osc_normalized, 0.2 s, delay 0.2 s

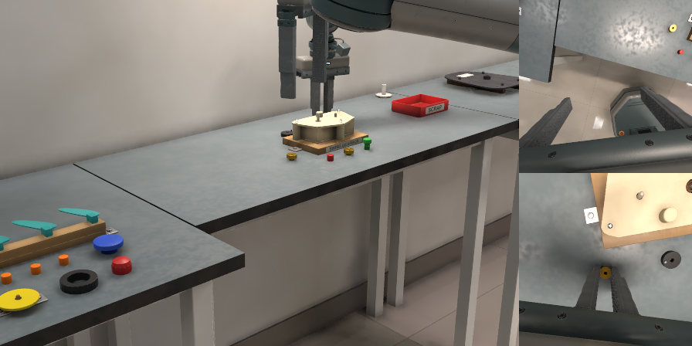R 725 -257 16, 0 0 -100, 67 74 0, 20. L 559 259 230, 0 0 -100, 0 -100 0, 128. Camera 91 1384 491, 42 -85 -33, -90 -44 -1

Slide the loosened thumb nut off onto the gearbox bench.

[0.000, 0.003, -0.004, 0.000, 0.000, 0.000, 0.52, 0.000, 0.000, 0.000, 0.000, 0.000, 0.000, -1.00]
